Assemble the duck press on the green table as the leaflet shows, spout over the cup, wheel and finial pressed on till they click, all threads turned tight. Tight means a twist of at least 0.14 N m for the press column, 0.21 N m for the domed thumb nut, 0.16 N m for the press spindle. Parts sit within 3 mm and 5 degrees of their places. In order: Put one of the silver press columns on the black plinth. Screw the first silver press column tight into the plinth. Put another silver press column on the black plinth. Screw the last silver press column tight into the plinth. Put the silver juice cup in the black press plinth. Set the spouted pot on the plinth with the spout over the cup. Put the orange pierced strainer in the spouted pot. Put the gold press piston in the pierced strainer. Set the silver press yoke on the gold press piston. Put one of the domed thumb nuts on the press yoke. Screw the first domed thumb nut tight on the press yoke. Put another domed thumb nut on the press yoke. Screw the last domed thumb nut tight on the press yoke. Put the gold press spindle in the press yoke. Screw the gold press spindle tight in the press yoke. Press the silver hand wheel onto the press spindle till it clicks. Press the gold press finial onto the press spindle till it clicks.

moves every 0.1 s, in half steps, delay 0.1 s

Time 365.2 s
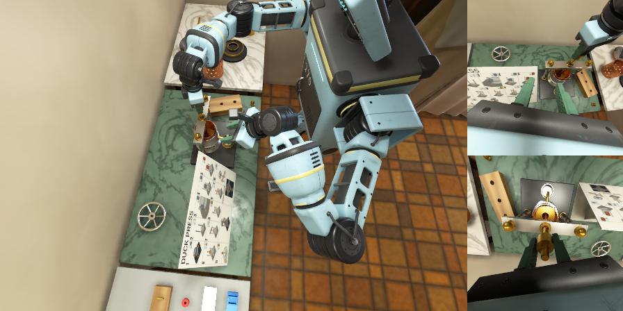C568 R466677376501600501523500403030e505631441 L493651333437574522533500594042e561633255

R500510500
R502510500
R502508500
R500508500
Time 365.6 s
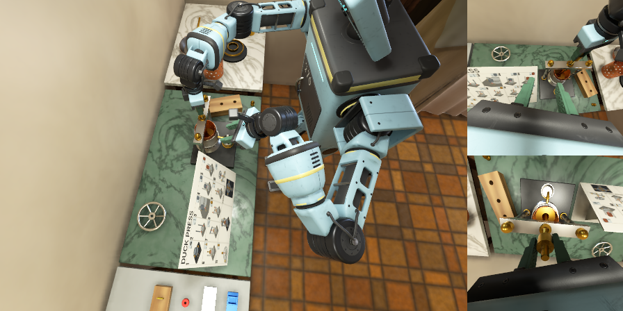C568 R466680376501600501523500403030e505632441 L493651333437574522533500594042e561633255

R500510500
R500510500
R500508500
R500498500
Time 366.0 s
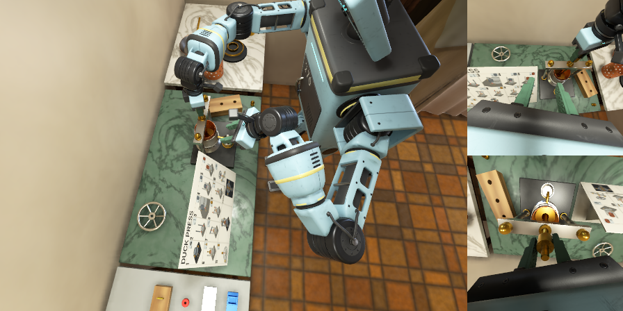C568 R466682376500600500523500403030e505633441 L493651332437574522533500594042e561633255

hold
hold
hold
hold
hold
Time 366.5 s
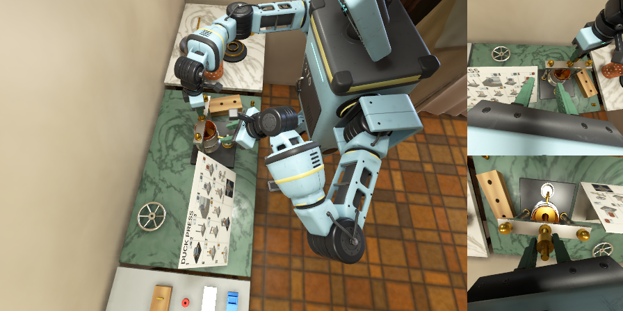C568 R466682375500600501523500403030e505633441 L493651333437574522533500594042e561633255

R500498502502546500500
R500500502502592500500
R500500502502608500500
R500500502502610500500
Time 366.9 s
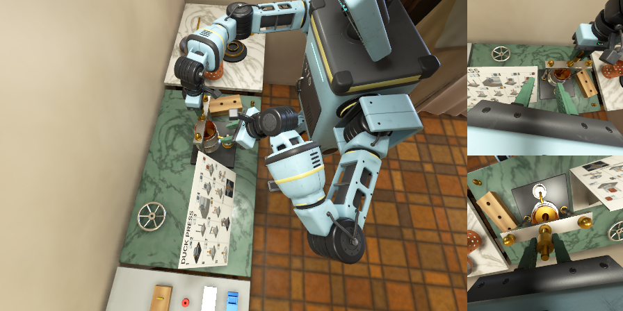C568 R466682375500600501469501405030e505633441 L493651332437574522533500594042e561633255

R500500502502610500500
R500500502502610500500
R502500502502610500500
R502500502502610500500
